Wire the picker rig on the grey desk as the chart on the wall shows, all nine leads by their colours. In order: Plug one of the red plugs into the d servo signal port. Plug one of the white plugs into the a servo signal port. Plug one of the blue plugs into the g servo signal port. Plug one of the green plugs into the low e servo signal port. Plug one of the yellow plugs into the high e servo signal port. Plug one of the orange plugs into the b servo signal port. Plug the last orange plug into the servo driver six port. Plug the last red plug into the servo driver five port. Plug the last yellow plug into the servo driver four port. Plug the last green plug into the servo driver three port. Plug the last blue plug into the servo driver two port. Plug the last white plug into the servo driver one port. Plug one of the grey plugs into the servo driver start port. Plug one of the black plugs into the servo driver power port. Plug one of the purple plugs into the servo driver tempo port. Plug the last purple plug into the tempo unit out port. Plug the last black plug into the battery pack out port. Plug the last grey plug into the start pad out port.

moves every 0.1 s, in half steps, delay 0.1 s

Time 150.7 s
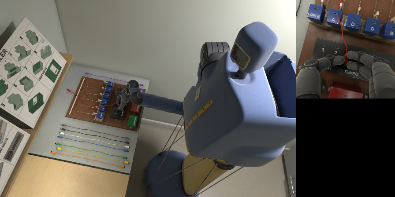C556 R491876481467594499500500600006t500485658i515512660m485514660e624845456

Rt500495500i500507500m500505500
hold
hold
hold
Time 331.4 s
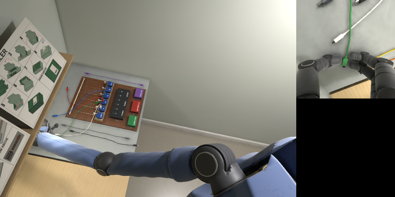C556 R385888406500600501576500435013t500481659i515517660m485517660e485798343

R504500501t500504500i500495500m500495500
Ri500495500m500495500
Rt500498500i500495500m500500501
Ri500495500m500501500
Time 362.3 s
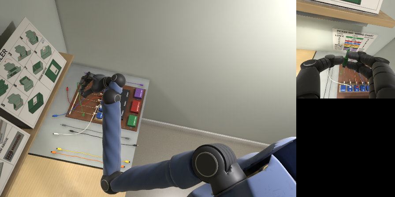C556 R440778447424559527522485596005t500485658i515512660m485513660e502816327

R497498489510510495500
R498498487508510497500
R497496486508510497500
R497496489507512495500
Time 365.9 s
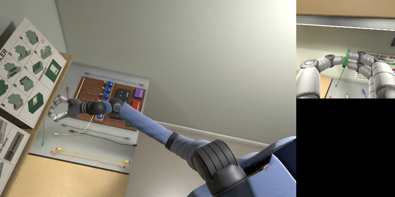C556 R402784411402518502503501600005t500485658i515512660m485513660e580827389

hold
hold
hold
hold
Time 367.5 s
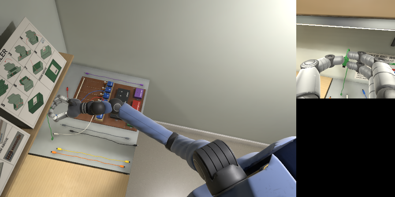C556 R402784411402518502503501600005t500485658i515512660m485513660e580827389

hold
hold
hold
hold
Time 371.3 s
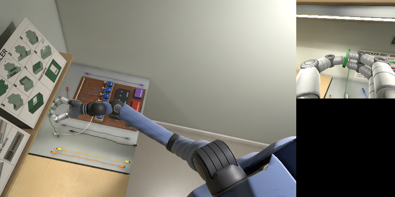C556 R402788412402518502503501600005t500485658i515512660m485513660e581828387

R506506503
R506508503
R506508503
R506508503
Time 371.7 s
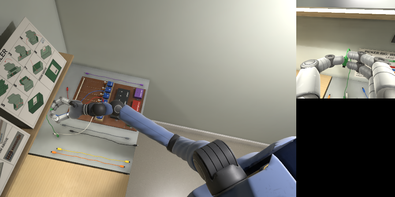C556 R403790413402518502502500600005t500485658i515512660m485513660e582828386

R506508503
R507510501
R509510502
R512512511
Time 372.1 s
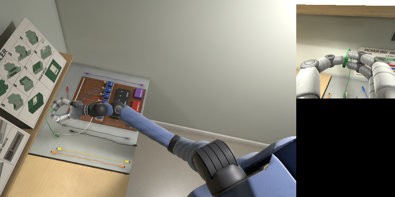C556 R404793413402518502503501600005t500485658i515512660m485513660e584829385

R516516521
R524524530503500500500
R531532537504498498500
R537542545504498498500
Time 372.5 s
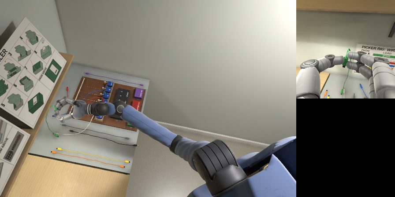C556 R407798418402518502502499600005t500485658i515512660m485513660e587829385

R542550555e542490517
R551558563504498498500
R558564567504496498500
R562566568501496499500
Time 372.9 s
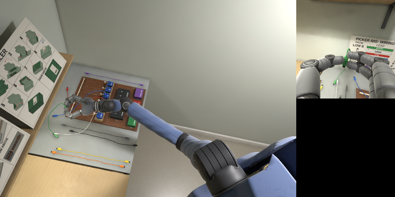C556 R418812433402519501500496600005t500485658i515512660m485513660e599826389

R565566565500496497500
R568564562501494496500
R572564558501494496500
R579560553500496497500
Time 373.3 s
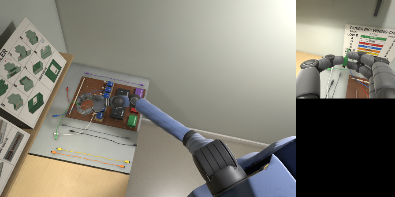C556 R432826446402521497496496600005t500485658i515512660m485513660e610823393

R584560545503498500500
R592554536507504504500
R594556525510510509500
R584568512516518515500
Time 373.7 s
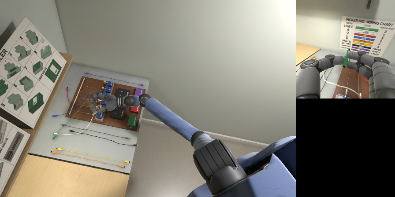C556 R451839455402519500498492600005t500485658i515512660m485513660e623823387

R567582504521524519500
R534588499519522518500
R504584496515516511500
R486568498510510504500
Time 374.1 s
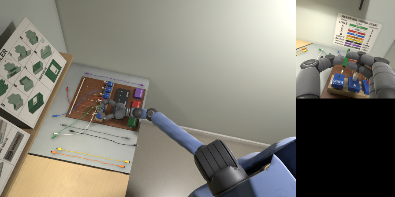C556 R459857456401507515514480597005t500485658i515512660m485513660e626831369

R484552499507506501500
R490530499
R494514497501502499500
R498504496
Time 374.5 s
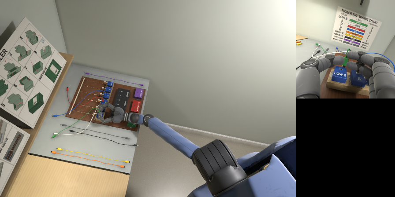C556 R457865457402506518516476596005t500485658i515512660m485513660e622833367

hold
hold
hold
hold
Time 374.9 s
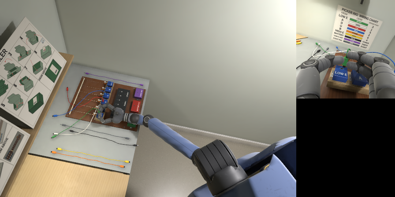C556 R457865456402506519517476596005t500485658i515512660m485513660e622833367

hold
R499498499
hold
hold
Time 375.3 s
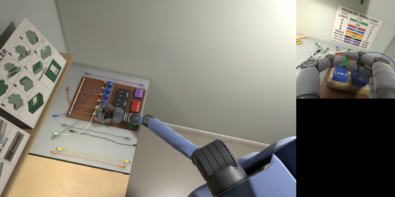C556 R457865456402506519517476596005t500485658i515512660m485513660e622833367

R500496497
hold
hold
hold
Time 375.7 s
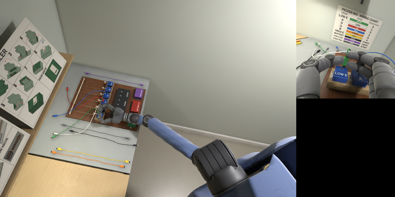C556 R457865456402506519517476596005t500485658i515512660m485513660e621833367

R500500497
R500504497
R500506497
R501506496
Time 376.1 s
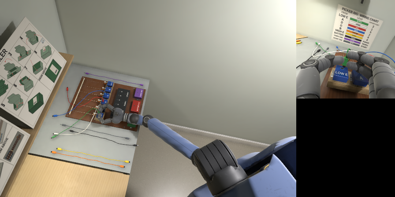C556 R456866456402506519517476596005t500485658i515512660m485513660e621833367

R501506496
R501504496
R500502497
R501502499
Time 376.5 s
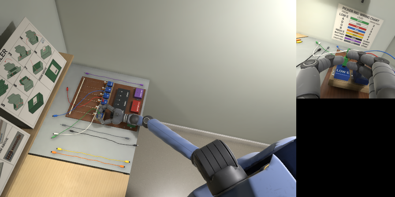C556 R456868456402506518517476596005t500485658i515512660m485513660e621833366

R500502500
R501504499
R501496499
R501496499
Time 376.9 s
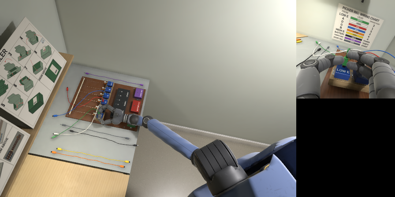C556 R457868456402506518517476596005t500485658i515512660m485513660e621833367

hold
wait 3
R500496497i500496498m500495498
R497496497t500507497i500495498m500494498
Ri500495497m500494497
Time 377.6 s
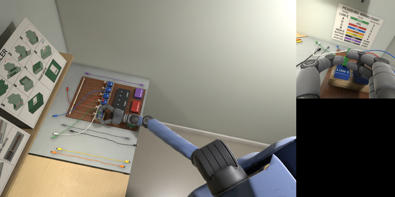C556 R456868456402506519517476596005t500485658i515512660m485513660e621833366

R497498497m500493497
Rt500507496i500494497
R499500499
hold
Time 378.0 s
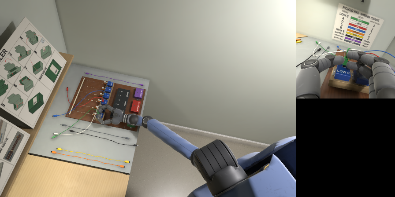C556 R456868455402506519517476596005t500485658i515512660m485513660e620833367

R497498500
R496498499
hold
R496498499
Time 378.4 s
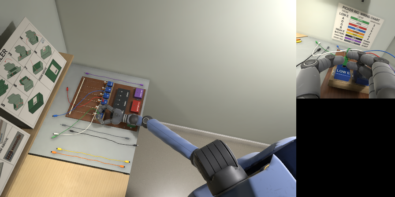C556 R455868456402506519517476596005t500485658i515512660m485514660e620833367

hold
R496500496
R497500494
R498500493
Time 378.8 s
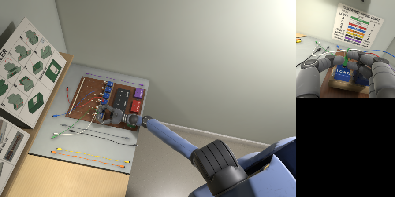C556 R455869455402506519517476596005t500485658i515512660m485514660e620833367

R498498493
hold
R498500496
hold
